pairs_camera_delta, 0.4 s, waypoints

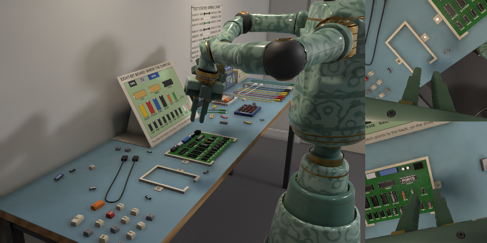R 113 -94 1445, -13 90 41, 48 -30 82, 22. L 46 -11 1114, -19 92 33, 97 14 18, 18. Base. Camera 574, 0 -94 -34

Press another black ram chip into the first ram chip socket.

R: position x=+20 y=-97 z=+61 rotation rx=+0.5 ry=+0.1 rz=-0.2 grip=-1 | L: position x=+30 y=+100 z=+47 rotation rx=-4.0 ry=+32.3 rz=+4.4 | base forward=+0 left=+0 turn_left=+0.0
